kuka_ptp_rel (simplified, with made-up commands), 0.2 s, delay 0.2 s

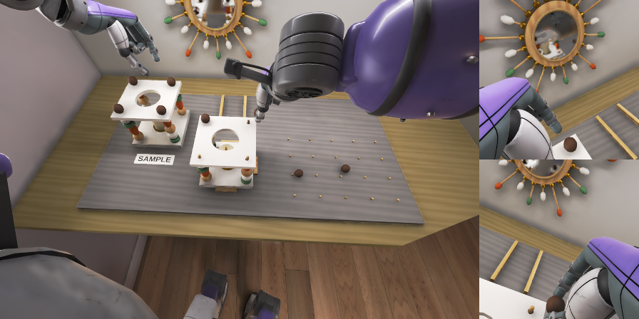R joints 120 18 -100 115 -127 71 -81, 459 90 176, -3 18 -98, 98 18 0, 9, tips 14 30 125, 16 63 125, 7 45 63, -10 43 56. L joints 72 94 -46 114 89 -49 38, 468 364 229, 5 -34 -94, -99 -14 0, 24, tips 15 -20 124, 15 -74 126, 7 -44 74, -10 -40 66. Torso joints 444. Base. Head 20 59. Camera 145 23 492, 48 18 -86, 34 -94 0

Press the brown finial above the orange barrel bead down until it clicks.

R: PTP_REL {A1 0.24, A2 -3.05, A3 -0.61, A4 -1.43, A5 -0.07, A6 0.68, A7 1.47}
R: GRIP(0.0)
L: PTP_REL {A1 -0.02, A2 0.02, A3 -0.05, A4 -0.10, A5 0.10, A6 0.07, A7 -0.14}
